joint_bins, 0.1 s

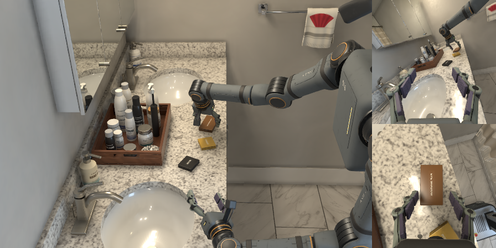R joints 37 30 43 -2 -83 90, 512 -588 39, -13 -42 -90, -95 31 0, 74. L joints 2 -3 81 93 -70 -123, 505 -18 139, 35 -94 5, -85 -33 -41, 84. Torso joints 890. Camera 446 1049 1106, 8 -83 -55, -100 -7 -4

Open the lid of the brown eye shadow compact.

131 129 121 129 133 125 177 128 128 128 128 128 128 202 128
